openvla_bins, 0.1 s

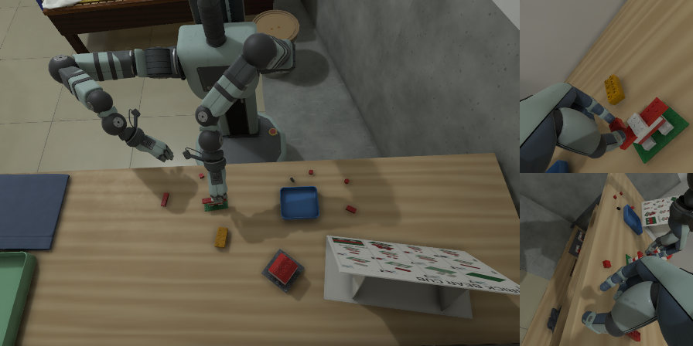R -330 -58 1120, 9 43 90, 94 26 -22, 21, tips 13 16 104, 13 63 106, 5 37 62, -9 34 55. L -133 75 1039, 5 47 88, -13 -87 48, 5, tips 13 -27 104, 13 -52 105, 6 -37 56, -8 -35 50. Base. Camera 1037, -4 -42 -91

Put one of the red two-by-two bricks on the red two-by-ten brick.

128 128 128 128 128 128 66 128 128 128 128 128 128 128 128 128 128 128 128 128 128 128 128 128 128 0 128 128 128 128 128 128 128 128 128 128 128 128 128 128 128
